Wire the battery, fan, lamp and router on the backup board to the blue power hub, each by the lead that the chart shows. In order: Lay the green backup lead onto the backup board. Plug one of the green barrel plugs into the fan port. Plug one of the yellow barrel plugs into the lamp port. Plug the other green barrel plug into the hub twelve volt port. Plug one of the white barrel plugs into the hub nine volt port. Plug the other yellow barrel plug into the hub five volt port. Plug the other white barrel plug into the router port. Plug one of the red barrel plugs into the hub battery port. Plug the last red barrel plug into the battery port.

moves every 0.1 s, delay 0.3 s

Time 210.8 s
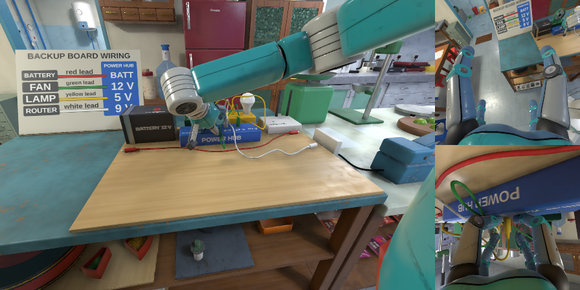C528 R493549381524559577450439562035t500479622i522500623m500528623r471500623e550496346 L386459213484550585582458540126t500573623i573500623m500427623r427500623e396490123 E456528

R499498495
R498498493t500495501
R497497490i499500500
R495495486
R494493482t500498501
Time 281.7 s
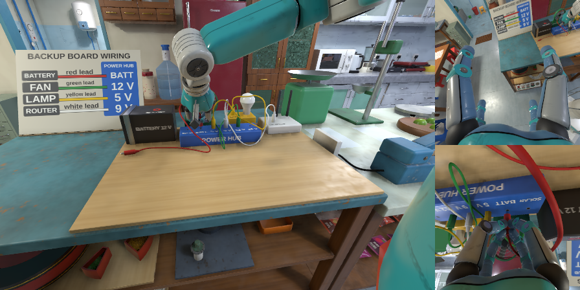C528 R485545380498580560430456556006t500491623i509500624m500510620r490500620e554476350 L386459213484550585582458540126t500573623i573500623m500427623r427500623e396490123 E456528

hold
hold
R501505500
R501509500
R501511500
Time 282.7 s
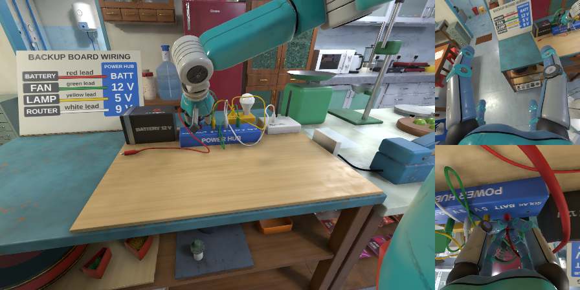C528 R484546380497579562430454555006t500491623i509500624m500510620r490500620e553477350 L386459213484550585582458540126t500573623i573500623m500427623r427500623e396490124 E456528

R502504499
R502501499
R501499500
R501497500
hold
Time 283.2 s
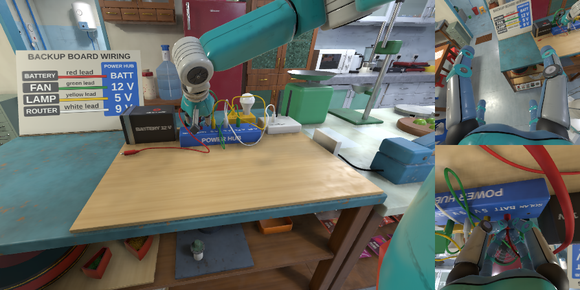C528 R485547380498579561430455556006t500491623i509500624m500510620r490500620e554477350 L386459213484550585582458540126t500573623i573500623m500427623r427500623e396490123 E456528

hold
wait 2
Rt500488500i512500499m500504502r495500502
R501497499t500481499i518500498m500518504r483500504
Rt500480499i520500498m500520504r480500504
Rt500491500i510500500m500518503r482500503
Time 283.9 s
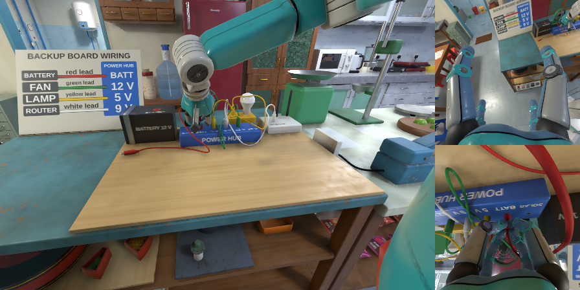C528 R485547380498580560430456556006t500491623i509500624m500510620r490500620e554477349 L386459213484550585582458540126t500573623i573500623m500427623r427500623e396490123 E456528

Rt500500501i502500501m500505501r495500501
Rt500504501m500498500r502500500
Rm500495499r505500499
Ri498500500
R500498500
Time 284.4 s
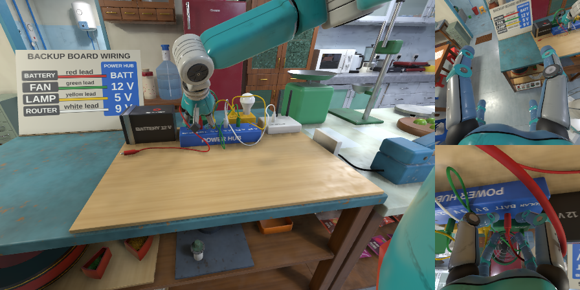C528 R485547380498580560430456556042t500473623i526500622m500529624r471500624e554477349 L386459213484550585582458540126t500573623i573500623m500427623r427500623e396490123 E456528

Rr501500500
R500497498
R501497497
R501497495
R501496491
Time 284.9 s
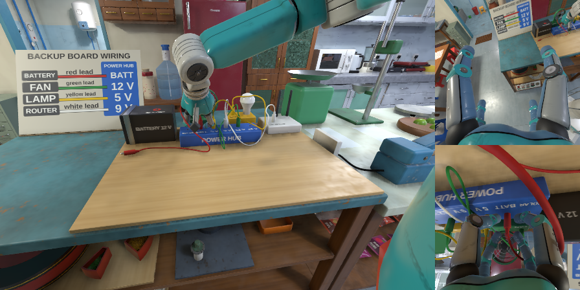C528 R485546380498580560430456556034t500476623i524500623m500524623r476500623e554477349 L386459213484550585582458540126t500573623i573500623m500427623r427500623e396490123 E456528

R500495487
R500494483
R500493479
R500491476
R500491478e496495500
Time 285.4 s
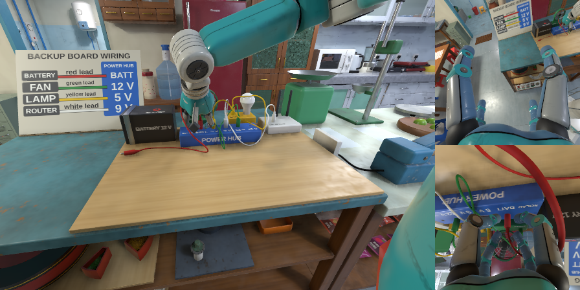C528 R485545375498580560430456556034t500476623i524500623m500524623r476500623e554476349 L386459213484550585582458540126t500573623i573500623m500427623r427500623e396490123 E456528

R501493483
R501496490
hold
hold
R500498500
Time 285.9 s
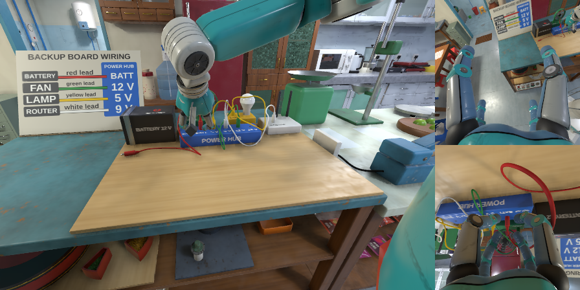C528 R485542365498580560430456556034t500476623i524500623m500524623r476500623e553475350 L386459213484550585582458540126t500573623i573500623m500427623r427500623e396490123 E456528

hold
hold
hold
hold
R501497498498501501500
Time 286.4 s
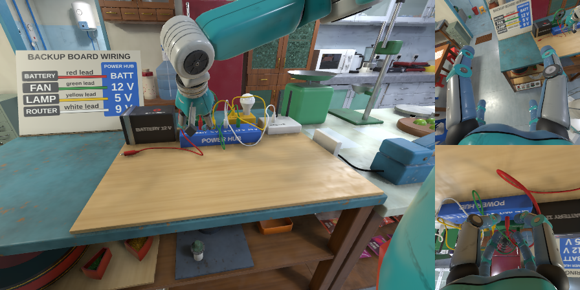C528 R485541364498580560430456556034t500476623i524500623m500524623r476500623e553475350 L386459213484550585582458540126t500573623i573500623m500427623r427500623e396490123 E456528

R501494497497503502500
R500489495495506503500
R498485492493508504500
R496484490491510506500
R494484490489512507500
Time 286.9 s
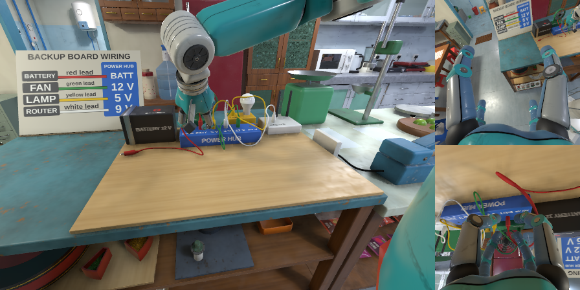C528 R485540364498582558433456560034t500476623i524500623m500524623r476500623e554474350 L386459213484550585582458540126t500573623i573500623m500427623r427500623e396490123 E456528

R491486491489513507500
R487488492489513507500
R484491492489513507500
R481494493489512507500
R480498495489512507500
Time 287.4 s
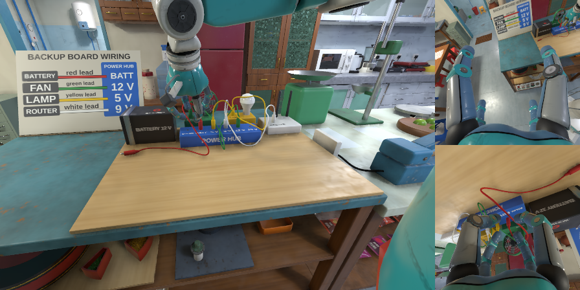C528 R482533358499591542452463579034t500476623i524500623m500524623r476500623e553472350 L386459213484550585582458540126t500573623i573500623m500427623r427500623e396490123 E456528

R478500496489512507500
R476502497489512507500e484507498
R476505497489513507500e485507498
R475508499489513508500
R475510500489512508500
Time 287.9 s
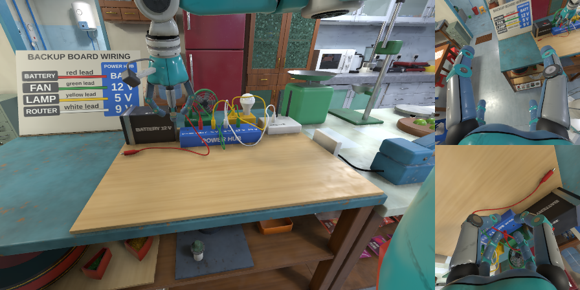C528 R470532355494597522477477595034t500476623i524500623m500524623r476500623e547474349 L386459213484550585582458540126t500573623i573500623m500427623r427500623e396490123 E456528

R475511501489512507500
R475514502489512507500
R476516503490512507500
R477518505490513507500
R479520506489513507500
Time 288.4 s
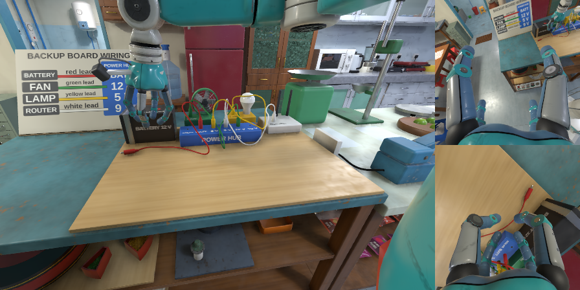C528 R456537354485599503502497600034t500476623i524500623m500524623r476500623e538480347 L386458213484550585582458540126t500573623i573500623m500427623r427500623e396489123 E456528

R480520506490512508500
R484519506491511507500
R487516506492509506500
R492512505495506504500
R495506503497504502500
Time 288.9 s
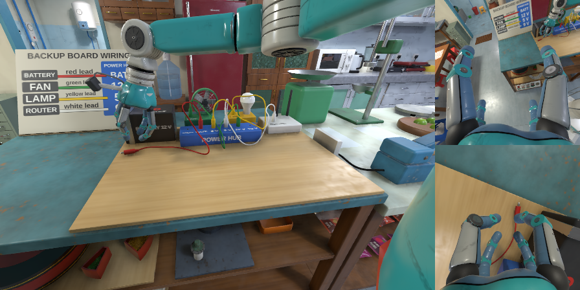C528 R443548357471595489524519595034t500476623i524500623m500524623r476500623e529489343 L386458213484550585582458540126t500573623i573500623m500427623r427500623e396490123 E456528

R498502501
hold
hold
hold
R499500500500501500500
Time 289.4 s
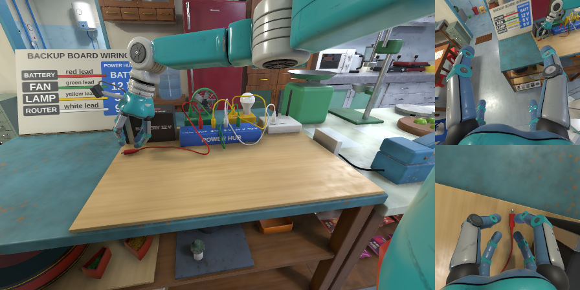C528 R440553359465592484532528591034t500476623i524500623m500524623r476500623e525494340 L386458213484550585582458540126t500573623i573500623m500427623r427500623e396490123 E456528

R497502501
R494505501501502501500
R493508502501503501500
R495509502501503500500
R497508501
R499506500
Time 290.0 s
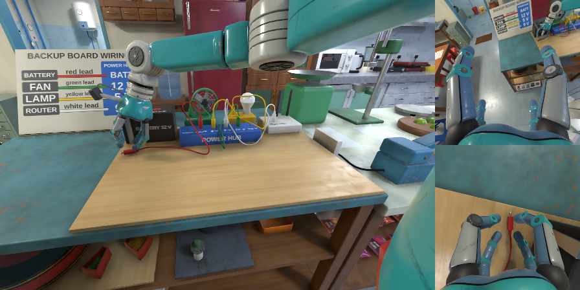C528 R438555359464592486534527590034t500476623i524500623m500524623r476500623e524495339 L386458213484550585582458540126t500573623i573500623m500427623r427500623e396490123 E456528

R500505500
R500503500
hold
hold
R501500499t500504500i497500500m500496500r504500500
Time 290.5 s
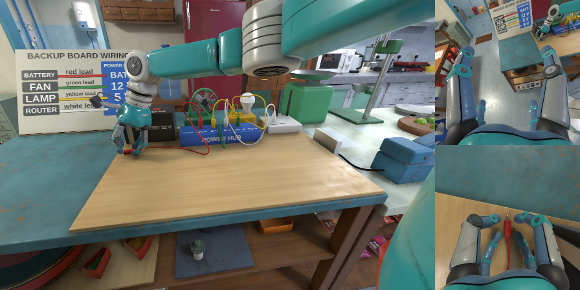C528 R436559360464592487535527590034t500476623i524500623m500524623r476500623e521497337 L386458213484550585582458540126t500573623i573500623m500427623r427500623e396490123 E456528

Rt500512500i489500500m500488500r512500500
R501500500t500512500i489500500m500488500
Rt500511500i488500500m500488500r511500500
Rt500506497i491500496m500490495r510500495
Rt500513490i480500486m500477484r523500484
R500500499t500515487i478500481m500472478r528500478
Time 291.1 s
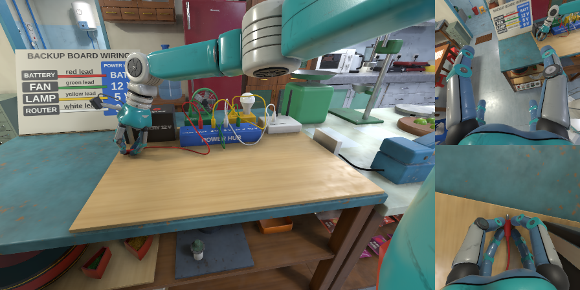C528 R436560360464592487535527590016t500487623i515500623m500516624r484500624e521497337 L386458213484550585582458540126t500573623i573500623m500427623r427500623e396490123 E456528

Rt500513490i481500485
Rt500508494i486500490m500477484r525500483
Ri487500491r524500483
hold
hold
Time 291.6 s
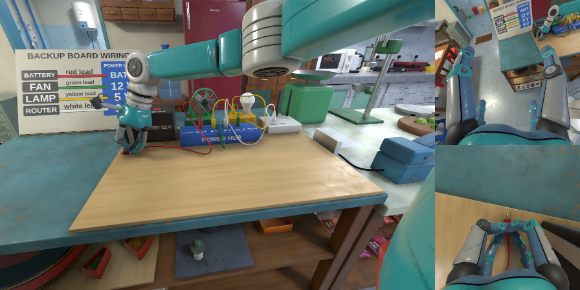C528 R436560360464592487535527590005t500495618i505500617m500513622r487500622e521497337 L386458213484550585582458540126t500573623i573500623m500427623r427500623e396490123 E456528

Rt500500505i495500501
hold
Ri496500501
Rt500502501i495500500
Rt500504500i492500499
Rt500505499i492500499
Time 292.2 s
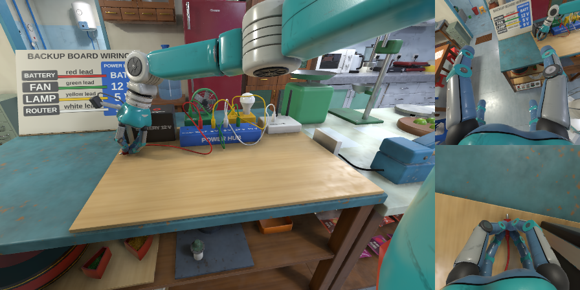C528 R436559360464592487535527590006t500493622i507500620m500513622r487500622e521497337 L386458213484550585582458540126t500573623i573500623m500427623r427500623e396490123 E456528

hold
Rt500502498i497500499
Rt500503496i495500497
Rt500504494i494500495
Rt500505494i492500494
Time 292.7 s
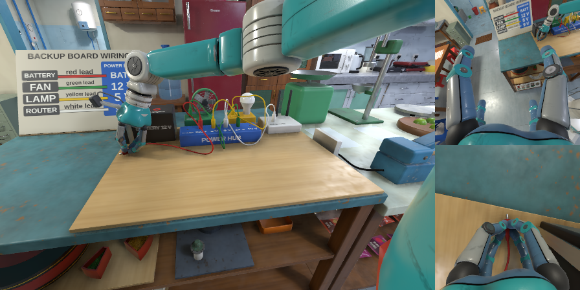C528 R436559360463592487535527590006t500493624i507500624m500513622r487500622e521497337 L386458213484550585582458540126t500573623i573500623m500427623r427500623e396490123 E456528

Rt500503498i489500493
Rt500502501i487500494
hold
Rt500502501i496500500
R502501500t500504501i494500500
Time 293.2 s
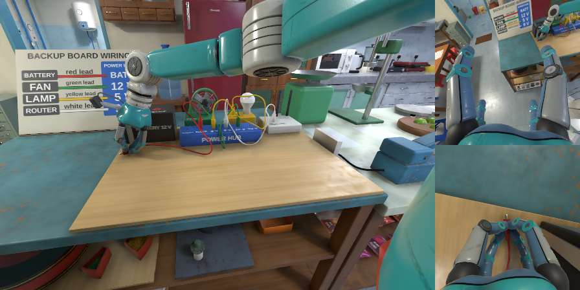C528 R436559360463592487535527590006t500493621i508500622m500513622r486500622e521497337 L386458213484550585582458540126t500573623i573500623m500427623r427500623e396490123 E456528

R502499500t500505500i493500499
R502495500t500506499i490500497
R502489500502499498500t500507497i493500497
R501482500504497498500t500507494i497500497
R502479499506495497500
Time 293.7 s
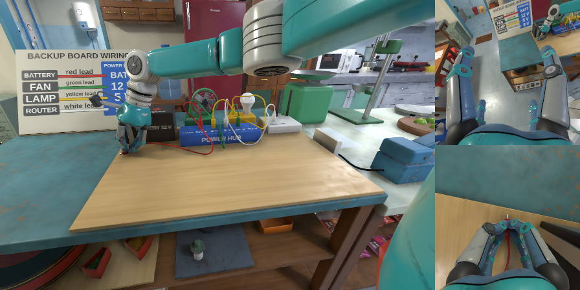C528 R436558360464592487535527590006t500494624i507500625m500513622r486500622e521497338 L386458213484550585582458540126t500573623i573500623m500427623r427500623e396490123 E456528

R504478500508492495500e502482505
R505478501510490494500
R505478501512489494500
R506480501512489493500
R506481502512489493500
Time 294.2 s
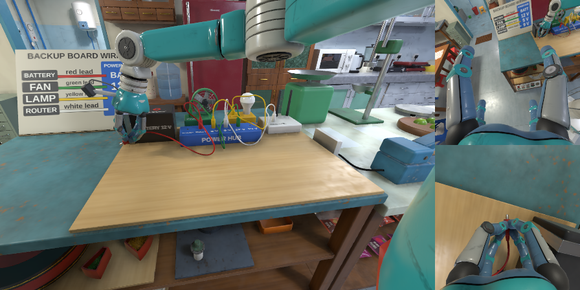C528 R438549360471595494528515595005t500495622i508500623m500513622r487500622e522491340 L386458213484550585582458540126t500573623i573500623m500427623r427500623e396490123 E456528

R506482503512489493500
R505483503512489493500
R505484504512489493500
R506484505512489493500
R506485505512489493500
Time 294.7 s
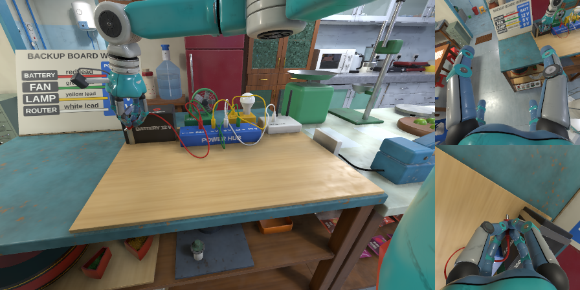C528 R441540362482598512507490599005t500495622i508500623m500513622r487500622e522483342 L386459213484550585582458540126t500573623i573500623m500427623r427500623e396490123 E456528

R505486505513489493500
R505487506513489493500
R505488507512489494500
R506489508512490494500e501488501
R506490509512490493500
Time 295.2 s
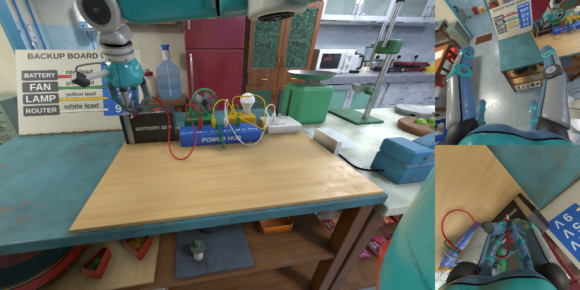C528 R444532366491594532484467593005t500495622i508500623m500513622r487500622e522476342 L386459213484550585582458540126t500573623i573500623m500427623r427500623e396490123 E456528

R505491509512489493500
R505492509512489493500
R505491511513489493500
R505493511513489493500
R505494511512489494500
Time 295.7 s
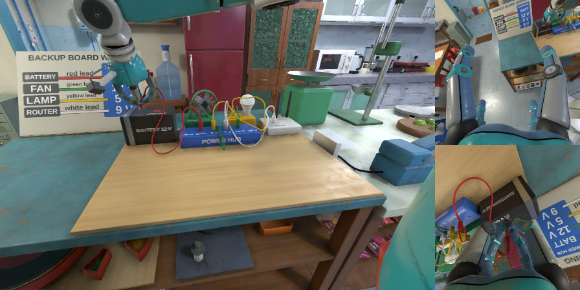C528 R447529371493586551461451578005t500495622i508500623m500513622r487500622e522472343 L386460213484550585582458540126t500573623i573500623m500427623r427500623e396491123 E456528

R505495512512489494500
R505495513512489493500
R505496514512489493500
R505498513512490494500
R505502512510492495500
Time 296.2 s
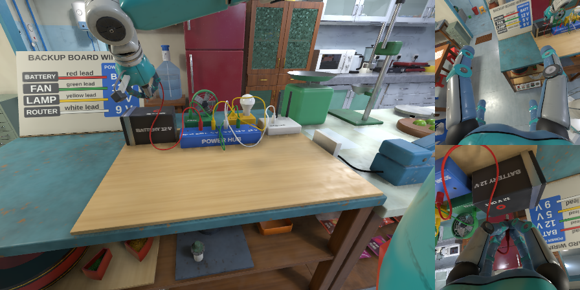C528 R449526378490572568440441554005t500495622i508500623m500513622r487500622e525469344 L386460213484550585582458540126t500573623i573500623m500427623r427500623e396491123 E456528

R503505509507494496500
R502509506505496497500
R501510502503497499500e499504500
R501511500e499505500
R501508500500500500500e497503499
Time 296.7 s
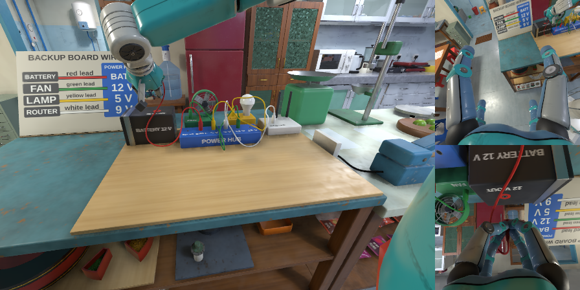C528 R451527385486560578427440533005t500495622i508500623m500513622r487500622e527470345 L386460213484550585582458540126t500573623i573500623m500427623r427500623e396491123 E456528

R501505500e497502499
R501502499e500504500
Re499502500
R500498500
hold
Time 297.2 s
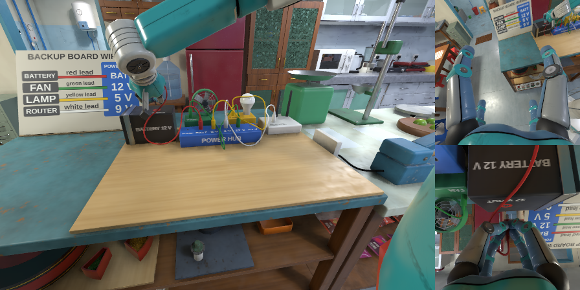C528 R451531386485559579426440531005t500495622i508500623m500513622r487500622e527470345 L386459213484550585582458540126t500573623i573500623m500427623r427500623e396490123 E456528

hold
R500500500500500499500
R500502500501500498500
R500504499501500498500
R501506499
R501506500500501499500
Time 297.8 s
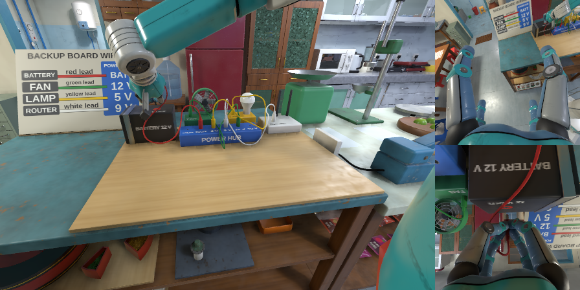C528 R451531386485559579426440531005t500495622i508500623m500513622r487500622e526471345 L386458213484550585582458540126t500573623i573500623m500427623r427500623e396489123 E456528

R500505500
R500503499
R500503500t500501500i497500499
hold
hold
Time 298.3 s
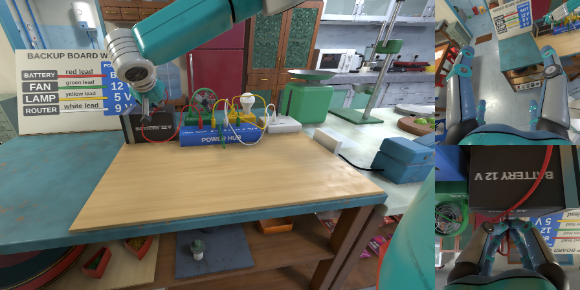C528 R451534386487559580425442531005t500494622i508500623m500513622r487500622e524473344 L386458213484550585582458540126t500573623i573500623m500427623r427500623e396490123 E456528

hold
R501505501497499500500t500503498
R500508501495499500500
R500511501495500499500
R500512501496500499500t500501499
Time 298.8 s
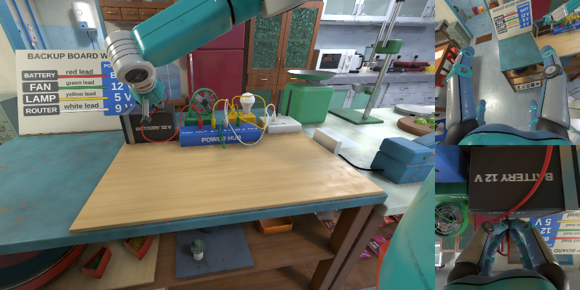C528 R451535386487559580425442531006t500494623i508500624m500513622r487500622e524473344 L386458213484550585582458540126t500573623i573500623m500427623r427500623e396490123 E456528

R501511501
R501511501t500503499
Rt500503500
R501507501t500502500
R501503501t500503499
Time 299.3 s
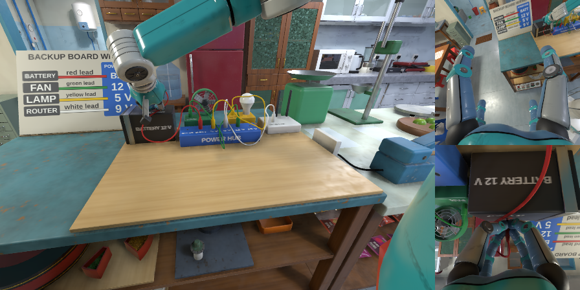C528 R451536386487563577425443533006t500493622i508500624m500513622r486500622e524474344 L386458213484550585582458540126t500573623i573500623m500427623r427500623e396490124 E456528

R501500502
R500498502
R500497502
R500496501
hold
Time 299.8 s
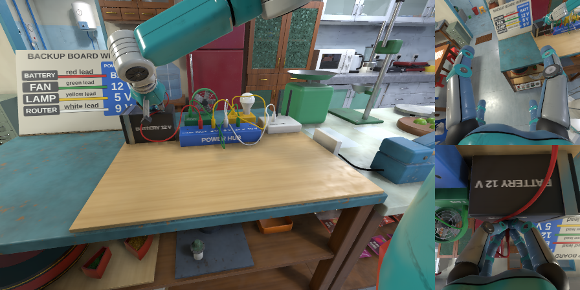C528 R451537386487564576424444534006t500494623i508500624m500513622r486500622e525474344 L386458213484550585582458540126t500573623i573500623m500427623r427500623e396490123 E456528

Rt500501499
Rt500503498
Rt500492500i506500499m500498500r504500500
Rt500482500i514500500m500511502r490500502
Rt500480500i515500500m500514502r487500502
Rt500488500i512500500m500514501r487500500
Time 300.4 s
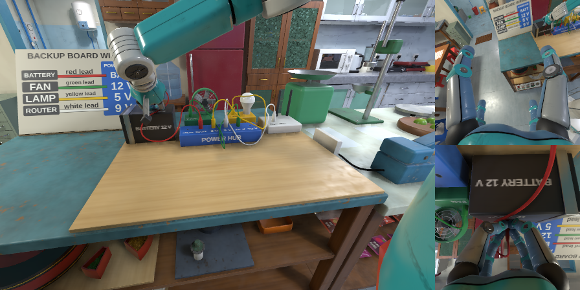C528 R451536386487564576424445534006t500493623i508500624m500513622r486500622e525473344 L386458213484550585582458540126t500573623i573500623m500427623r427500623e396489123 E456528

Rt500493501m500507500r492500500
Rm500501500r499500500
Rt500495502i503500501m500498500r502500500
R502500499t500497501i500500501m500498499r502500499
Rt500502499i494500498m500493497r507500497
